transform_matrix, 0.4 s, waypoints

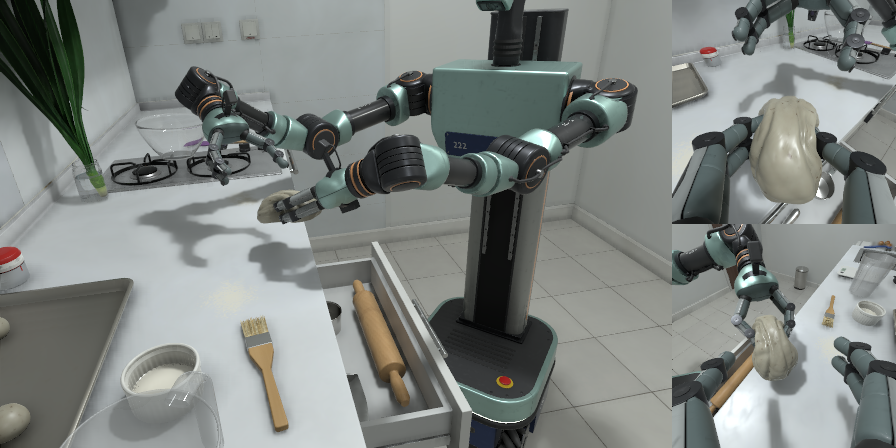R 685 -260 432, 25 82 -51, 97 -23 9, 108, tips 0 -63 145, 12 62 146, -12 62 147. L 687 -175 372, 9 -89 -45, -100 -8 -5, 37, tips 0 31 145, 12 -23 146, -12 -23 146. Camera 1264 346 707, -73 -53 -44, -57 82 -5
right matrix: 0.045 0.968 0.246 0.685 0.516 -0.234 0.824 -0.260 0.855 0.090 -0.511 0.432; gripper: 0.108; thumb: 0.000 -0.063 0.145; index: 0.012 0.062 0.146; middle: -0.012 0.062 0.147
left matrix: -0.011 -0.995 0.094 0.687 -0.449 -0.079 -0.890 -0.175 0.893 -0.052 -0.446 0.372; gripper: 0.037; thumb: 0.000 0.031 0.145; index: 0.012 -0.023 0.146; middle: -0.012 -0.023 0.146

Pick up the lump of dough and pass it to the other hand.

right matrix: 0.053 0.974 0.221 0.684 0.541 -0.214 0.813 -0.254 0.839 0.077 -0.538 0.424; gripper: 0.101; thumb: 0.000 -0.060 0.145; index: 0.012 0.059 0.146; middle: -0.012 0.059 0.147
left matrix: -0.011 -0.996 0.094 0.687 -0.448 -0.079 -0.891 -0.175 0.894 -0.052 -0.445 0.374; gripper: 0.020; thumb: 0.000 0.022 0.143; index: 0.012 -0.016 0.144; middle: -0.012 -0.017 0.145
